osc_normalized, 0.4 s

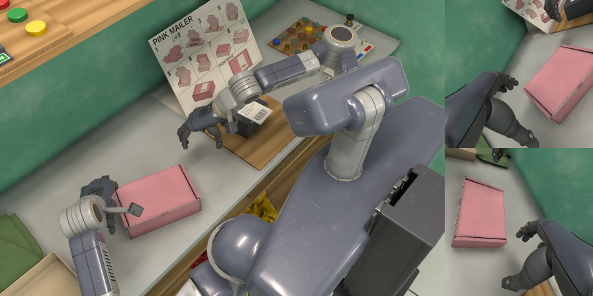R 449 -48 167, 0 0 -100, 78 62 0, 78, tips 15 1 125, 24 93 126, 6 93 125, -10 41 66, -22 39 60. L 469 254 169, 10 -10 -99, -74 66 -14, 96, tips 15 12 123, 21 -106 124, 4 -106 125, -12 -107 122, -28 -104 102. Base. Camera -130 490 1117, 43 -46 -78, -74 -68 -1

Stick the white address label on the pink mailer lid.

[-0.011, -0.203, 0.068, -0.061, 0.038, 0.506, -0.16, 0.000, 0.063, 0.000, 0.000, -0.070, 0.000, 0.000, -0.084, 0.000, 0.000, 0.000, 0.000, 0.000, 0.000, 0.000, 0.077, -0.055, -0.008, 0.041, 0.009, -0.206, -0.55, 0.001, -0.094, 0.006, -0.001, 0.107, 0.003, 0.005, 0.084, 0.000, 0.000, 0.084, 0.000, 0.003, 0.067, 0.027, 0.000, 0.000, 0.000]
